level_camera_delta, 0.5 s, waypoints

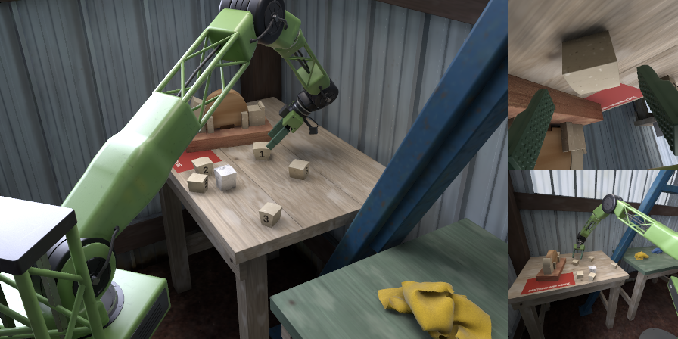R 29 750 1528, -66 75 5, -8 0 -100, 78. Base. Camera 815, -2 49 87, 100 4 0

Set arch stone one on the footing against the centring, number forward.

R482529500500501501500
